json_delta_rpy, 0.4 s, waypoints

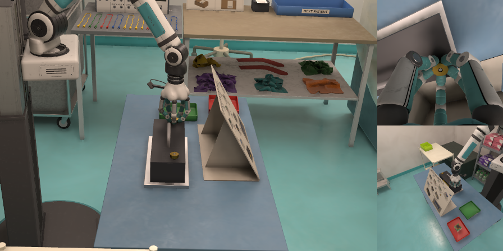R 508 -244 932, 0 0 -100, 99 10 0, 21, tips 0 -17 146, 17 -7 146, 12 15 146, -10 16 146, -18 -6 146. Base. Camera 204 -1991 1802, 18 87 -45, 98 -18 4

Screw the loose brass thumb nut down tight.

{"arm": {"position": {"x": 0.0, "y": -0.5, "z": 0.6}, "rotation": {"roll": 0.0, "pitch": 0.1, "yaw": -48.3}, "grip": 0.04, "thumb": {"thumb_x": 0.0, "thumb_y": 19.5, "thumb_z": -12.5}, "index": {"index_x": -27.0, "index_y": 12.0, "index_z": -20.0}, "middle": {"middle_x": -18.3, "middle_y": -23.8, "middle_z": -20.0}, "ring": {"ring_x": 15.0, "ring_y": -25.8, "ring_z": -19.8}, "little": {"little_x": 25.9, "little_y": 8.8, "little_z": -17.8}}, "base": {"forward": 0.0, "left": -0.1, "turn_left": 0.0}}
